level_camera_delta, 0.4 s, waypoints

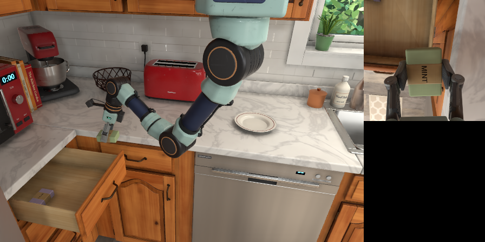R -309 590 915, -32 95 4, 9 -1 100, 54. Camera 800, 0 50 87, 100 -1 0

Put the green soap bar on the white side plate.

R633443551512532510490
